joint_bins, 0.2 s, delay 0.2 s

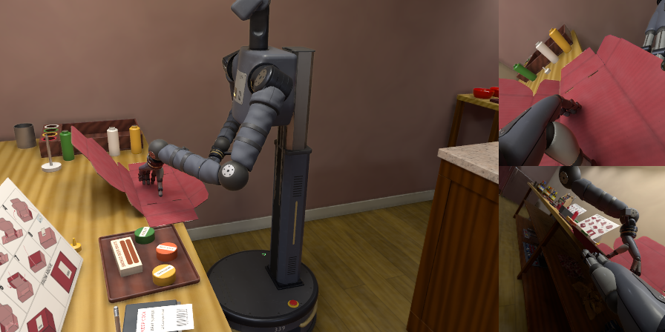R joints -25 45 -46 120 -20 -9 31, 234 -55 740, 27 36 -89, 55 71 45, 29, tips 56 104 74, 26 144 97, 5 153 102, -18 142 100, -39 121 87. L joints 32 27 -53 99 58 -62 -30, 453 16 795, 2 -3 -100, -22 98 -3, 96, tips 15 13 123, 21 -106 124, 5 -104 125, -13 -107 122, -28 -103 103. Torso joints 714. Base. Camera 554 1522 1480, -28 -88 -37, -96 29 2

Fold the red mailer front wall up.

159 135 110 134 150 109 127 76 128 128 128 128 128 128 128 128 128 128 128 128 128 128 128 128 128 128 128 128 128 128 255 128 128 128 128 128 128 128 127 128 128 128 128 128 128 128 128 128 128 128
